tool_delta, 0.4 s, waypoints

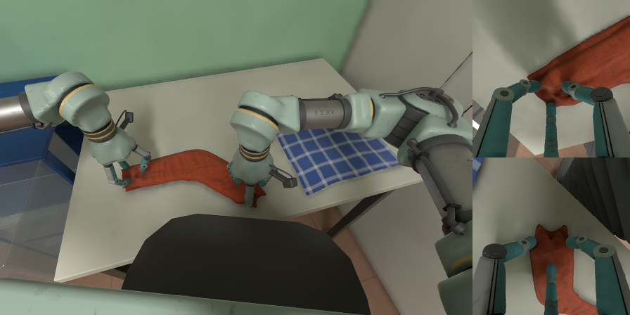R 35 480 263, 0 100 0, -92 0 -40, 55, tips 0 -36 146, 31 18 146, -31 18 147. L -282 479 312, 0 100 0, 94 0 34, 41, tips 0 28 146, 25 -14 147, -25 -14 147. Base. Camera 1310, 0 80 60, 100 0 0

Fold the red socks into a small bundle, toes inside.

R505496496500500500499t500499500i500500500m500500500 L501493497500500500501t500500500i501499500m499500500 B500500500
